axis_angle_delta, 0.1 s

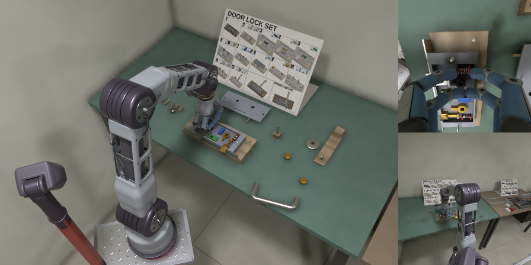R 641 -279 53, 0 0 -100, 68 -73 0, 20, tips 18 -19 131, 18 16 131, -18 8 128, -18 -6 128. Base. Camera -295 -185 1143, 64 -3 -77, -17 -98 -10

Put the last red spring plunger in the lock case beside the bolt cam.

position: 0.0 0.0 -0.2; gripper: 0.5; thumb: 0.0 0.6 -0.3; index: 0.0 -0.8 -0.4; middle: 0.0 -0.1 0.0; ring: 0.0 0.1 -0.1
base: 0.0 0.0 0.0
